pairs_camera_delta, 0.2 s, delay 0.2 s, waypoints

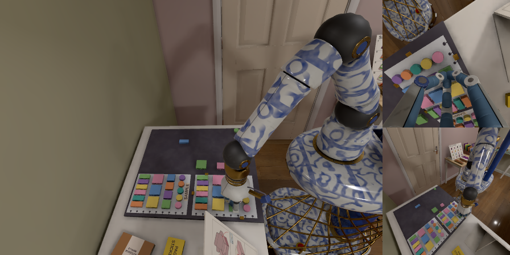R 144 252 712, 11 73 67, -90 36 -25, 0, tips 0 -5 146, 6 3 146, -4 4 147. Base. Camera 715, -11 -73 -68

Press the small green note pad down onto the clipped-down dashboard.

position x=-3 y=+7 z=+7 rotation rx=+0.0 ry=-0.1 rz=+0.0 grip=+11 thumb thumb_x=+0 thumb_y=+13 thumb_z=-7 index index_x=-16 index_y=-8 index_z=-10 middle middle_x=+16 middle_y=-11 middle_z=-11 | base forward=+0 left=+0 turn_left=+0.0
